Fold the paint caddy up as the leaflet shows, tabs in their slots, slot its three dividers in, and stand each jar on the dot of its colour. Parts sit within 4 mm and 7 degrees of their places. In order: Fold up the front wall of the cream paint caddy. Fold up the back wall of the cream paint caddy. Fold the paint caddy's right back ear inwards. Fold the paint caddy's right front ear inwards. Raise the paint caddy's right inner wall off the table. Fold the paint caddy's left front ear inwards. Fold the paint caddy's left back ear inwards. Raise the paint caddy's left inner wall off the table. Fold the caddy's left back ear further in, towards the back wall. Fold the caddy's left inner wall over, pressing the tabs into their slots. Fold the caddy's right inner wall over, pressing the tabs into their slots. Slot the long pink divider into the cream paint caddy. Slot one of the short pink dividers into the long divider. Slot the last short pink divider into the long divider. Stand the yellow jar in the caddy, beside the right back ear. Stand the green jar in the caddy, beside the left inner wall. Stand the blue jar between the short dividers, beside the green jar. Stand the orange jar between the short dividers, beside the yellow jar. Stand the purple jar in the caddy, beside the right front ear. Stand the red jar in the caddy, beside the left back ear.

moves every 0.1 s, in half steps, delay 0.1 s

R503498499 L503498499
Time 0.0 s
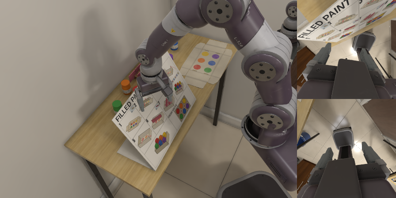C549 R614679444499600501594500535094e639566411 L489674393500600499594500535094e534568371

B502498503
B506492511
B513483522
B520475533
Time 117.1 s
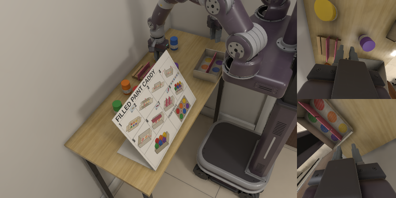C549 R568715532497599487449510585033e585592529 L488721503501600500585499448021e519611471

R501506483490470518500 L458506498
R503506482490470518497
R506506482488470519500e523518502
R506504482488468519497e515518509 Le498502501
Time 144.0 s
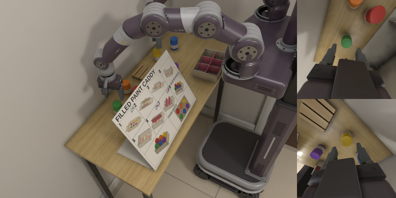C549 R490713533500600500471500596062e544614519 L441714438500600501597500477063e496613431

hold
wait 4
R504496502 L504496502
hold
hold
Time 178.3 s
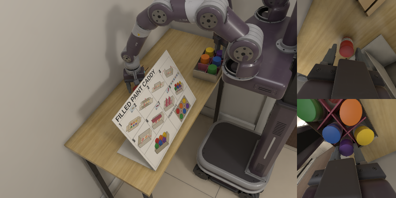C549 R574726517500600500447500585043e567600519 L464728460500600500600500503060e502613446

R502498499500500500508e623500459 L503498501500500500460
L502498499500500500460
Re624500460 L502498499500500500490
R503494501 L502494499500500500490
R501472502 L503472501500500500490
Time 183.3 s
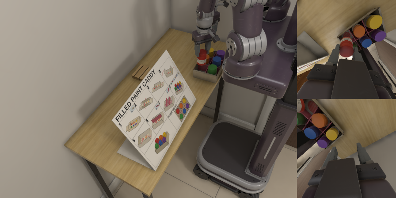C549 R560707540499600500447500585063e577583528 L546708495500600500596500529042e554586469

L500562500
L501556497
L502546496
L502530496
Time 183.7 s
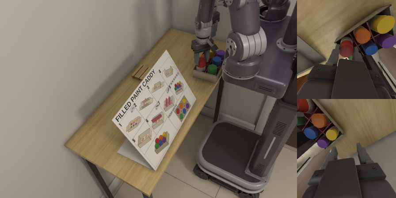C549 R560707540500600500447500585063e577583528 L546721495501600499596500529042e552597476

L501516497
L501506497
L501502497
L502502499
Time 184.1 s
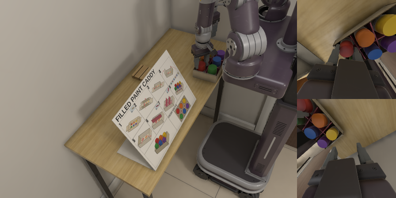C549 R560707540499600500447500585063e577583528 L546727495501600499596500529042e551601479

L502504499500500500510
L502502499501500502509
hold
L501498497
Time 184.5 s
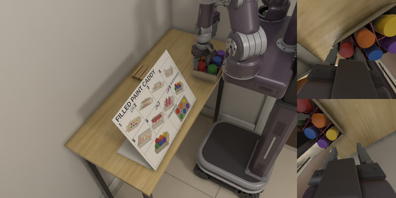C549 R560707540499600500447500585063e577583528 L546727495500600500596500529051e551602479

R503498493500500500497 L501492497
R506502472 L498470497
R510504444 L491446496500500500504
R516506417 L464432492
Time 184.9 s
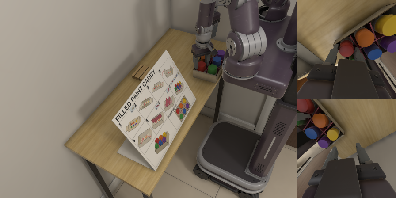C549 R560707538500600500447500585060e577583527 L546725495500600500596500529051e551600478

R518508401502500499495e488500439 L438430487499500498504
R520510396 L419434484
R519510398 L414438483500502500500
R519508413 L426448487
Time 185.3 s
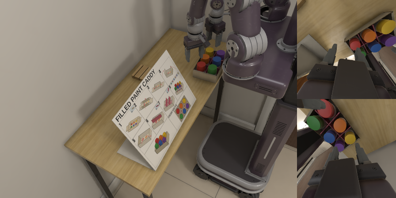C549 R564709518500600500447500585055e574584514 L534710493501600500596499529060e546589468

R516506436 L443460491
R507500465 L468478494
R501498490497500499497 L492492498498500501503
R500498500497500499497
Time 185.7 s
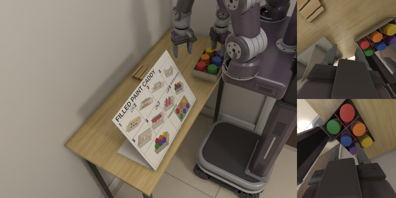C549 R566711503500600501447499585055e571585503 L521702491501600500596499529060e541584462

hold
hold
hold
hold
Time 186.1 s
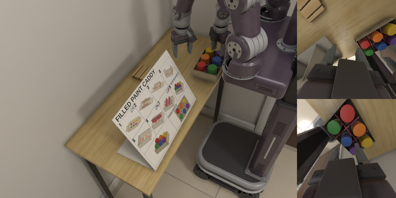C549 R566711504500600500447500585052e574585503 L521702491501600500596500528063e541584463

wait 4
L502498499
hold
hold
R502520499501504502500e477518500
R502540499501506502500e456540501
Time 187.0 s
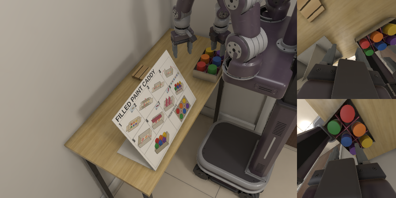C549 R566711504500600500447500585052e574585503 L521702491501600500596500528063e541584463

R502546499500506500500e456546501
R502544499e466544502
R503540501
R502534499
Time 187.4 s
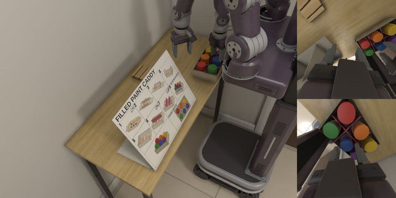C549 R566721504500600500450500587052e565594503 L521702491501600500596500528063e541584463

R503518498
R502504499
hold
R502498499501500502460
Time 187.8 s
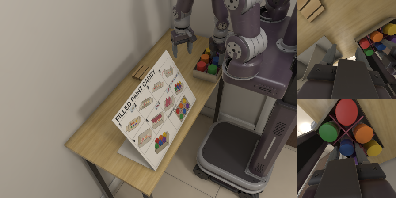C549 R566726504500600500450500587052e562599503 L521702491501600500596500528063e541584462

R502500499501500502460
R502500499500500500460
R502500499500500500490
R502498499500500500490
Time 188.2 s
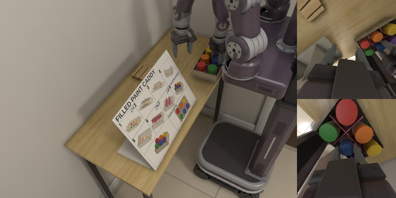C549 R566726504500600500450500587043e562599503 L521702491501600500596500528063e541584462

R502496499500500500490
R502492499
R501492497
R500494493
